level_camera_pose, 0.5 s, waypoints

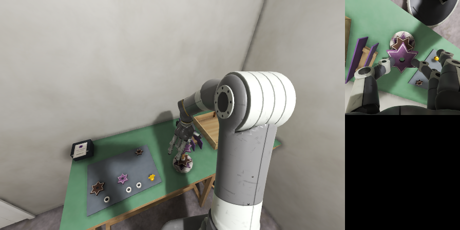R 71 649 515, 0 100 0, -67 0 -74, 42, tips 0 -32 176, 30 95 176, 0 34 178, -30 94 176. Base. Camera 855, 0 63 78, 100 0 0
R518662379500600500433500426042t500500500i500500500m500500500r500500500 B500500500

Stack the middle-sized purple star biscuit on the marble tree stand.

R518673378500600500433500426028t500512496i500501500m500478493
